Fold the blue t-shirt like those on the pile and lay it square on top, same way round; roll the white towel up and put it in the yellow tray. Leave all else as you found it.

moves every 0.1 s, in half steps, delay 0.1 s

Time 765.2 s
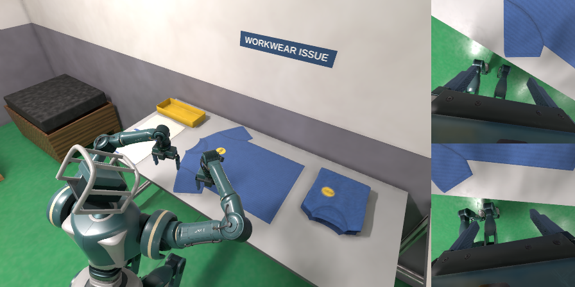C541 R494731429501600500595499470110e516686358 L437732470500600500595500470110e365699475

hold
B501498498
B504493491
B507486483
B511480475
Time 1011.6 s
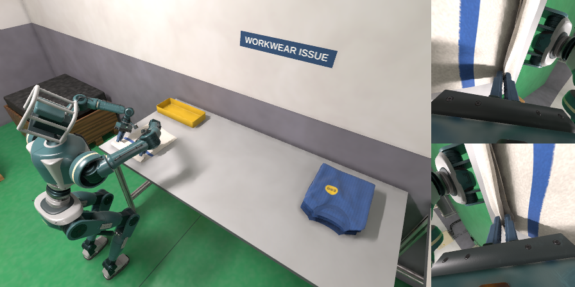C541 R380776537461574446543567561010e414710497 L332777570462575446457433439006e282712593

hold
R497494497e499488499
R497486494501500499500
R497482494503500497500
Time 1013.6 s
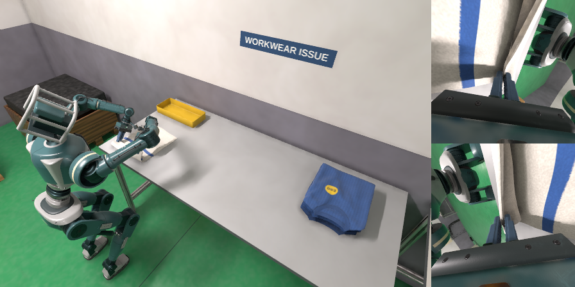C541 R377768534462575446543566561010e414704493 L332777570462574445457433439006e282712593

R512516511497500503500
R510516510497500503500
R507516510496500502500
R506516508
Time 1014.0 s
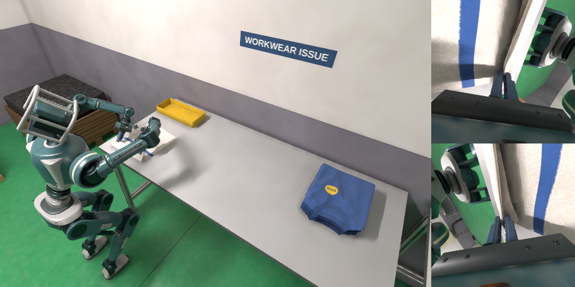C541 R380772537460573444542569559010e413707496 L332777570462575445457433439006e282712593

R504516504
R503514503500500500500
R503514503
hold
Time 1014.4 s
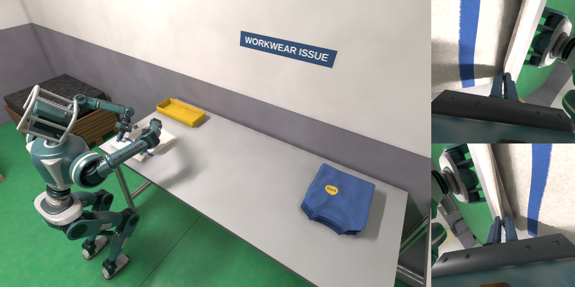C541 R380775538460572443542569559010e412710498 L332777570462575446457433439006e282712593

hold
hold
R499498499500500500509 L499498499500500500508
R496494496500500500514 L497496497500500500516
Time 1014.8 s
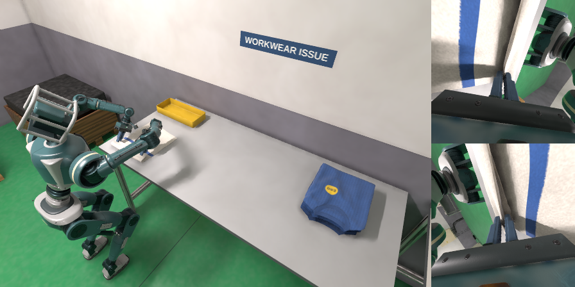C541 R380776538460572443542569559010e412710499 L332777570462574445457433439006e282712593

R497494494 L496494496
R500494494 L494494497
R508496491 L489496503
R515498487501500499500e508492486 L482498510
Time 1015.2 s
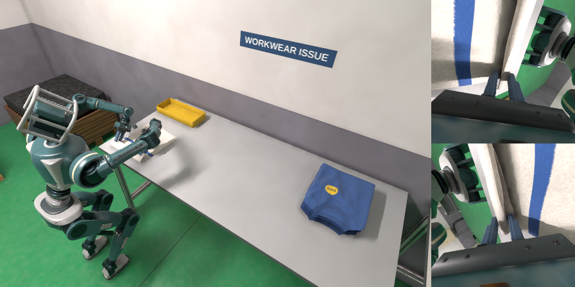C541 R381774536460572443542569559024e413710497 L330776570462575446457433439022e280711593

R518500484e508488483 L479500513
R519500485503500500505 L481500515
R521500487503500500500 L481500515501500499505
R521500484501500499500 L479500513
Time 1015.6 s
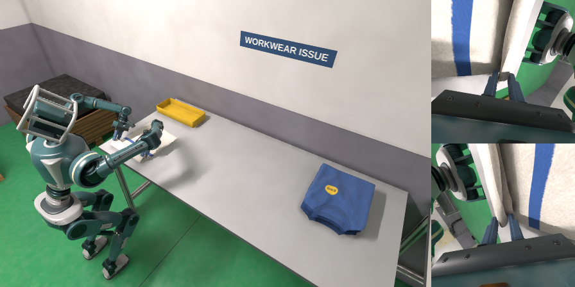C541 R385774533460573445542568560029e416708493 L326776573462575446457434439027e275711594

R521498484501500499497 L479500513501500499496
R518498487503500497500 L482498513503500500500e484490502
R508490491511500491503 L489488506511502494504e479474499
R497480494519500485506 L497478497519502485508e469462498
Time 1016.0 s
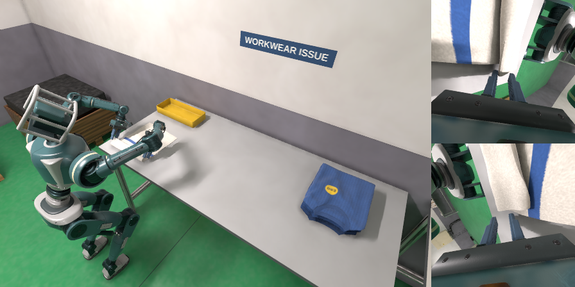C541 R389773530463577448545564563029e418706488 L322775575464578449455437436027e271708595

R491476497525500482500 L500472492522500483500
R492476500525500482500 L500472492524500484503
R492476500525500482500e501462465 L501472493524500484500
R490478499524500481504 L503474491524500484500
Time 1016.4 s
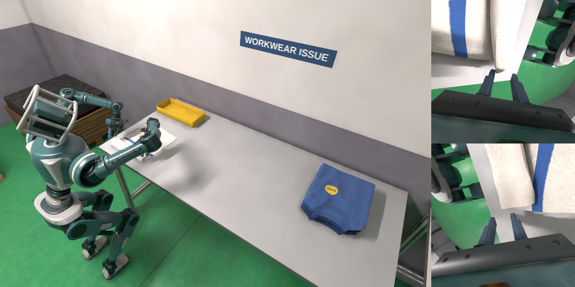C541 R387769530472588462551547572032e419700481 L322770574473589462448454428034e265702594

R489488500524500481500 L505484489522500483500
R485498505524500484500 L510496487522500483500
R483502506524500484500 L511502486524500484500e487474490
R483502506525500482500 L510502484524500484504e491472489
